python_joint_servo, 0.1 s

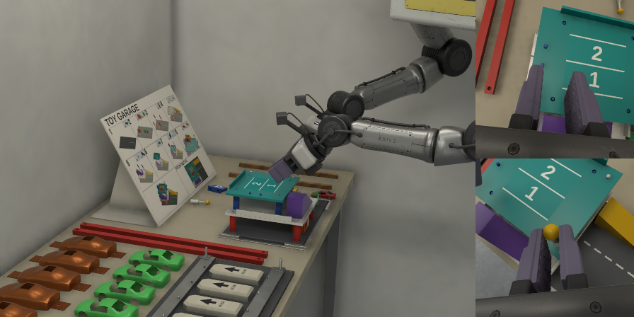R joints -48 -10 12 123 4 -25 -3, 210 -297 173, 74 -20 -64, -25 -97 1, 12. L joints 13 -5 -67 81 0 -42 15, 339 -235 172, 41 -64 -65, -84 -54 1, 24. Torso joints 662. Base. Camera 1451 893 724, -62 -72 -31, -76 65 2
right.servo_j([-0.830, -0.171, 0.210, 2.155, 0.074, -0.439, -0.048])
right.gripper.move(0.012)
left.servo_j([0.234, -0.084, -1.176, 1.416, -0.006, -0.740, 0.257])
left.gripper.move(0.024)
torso.move(0.662)
base.move(0.000, 0.000, 0.000)

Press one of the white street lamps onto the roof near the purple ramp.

right.servo_j([-0.823, -0.169, 0.209, 2.131, 0.075, -0.425, -0.048])
right.gripper.move(0.000)
left.servo_j([0.239, -0.128, -1.193, 1.295, -0.007, -0.643, 0.245])
